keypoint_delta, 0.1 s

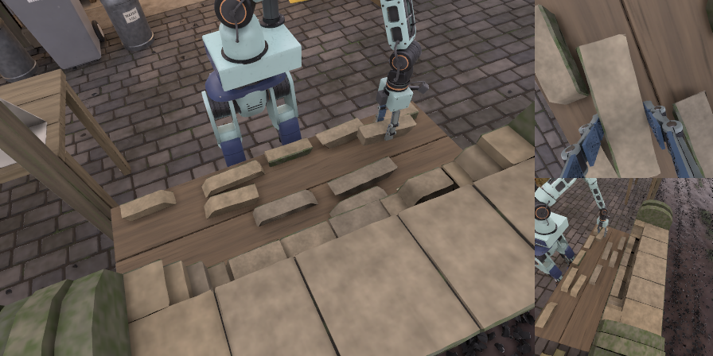R 328 826 769, 0 100 0, 24 0 -97, 59. Base. Camera 919, -8 81 58, 100 10 0

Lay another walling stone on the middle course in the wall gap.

R485456483505500486497500514 B500500500
